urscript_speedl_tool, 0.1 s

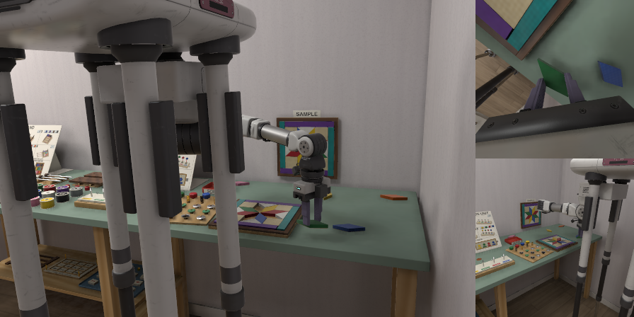R 204 420 1057, 0 100 -1, 80 1 60, 37. Base. Camera 479, -1 21 98, 100 4 0

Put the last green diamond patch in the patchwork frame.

speedl(in_tool([0.222, -0.017, -0.032, -0.02, 0.00, 0.34]), a=5)
rq_move(179)
set_base([0.000, 0.000, 0.00])
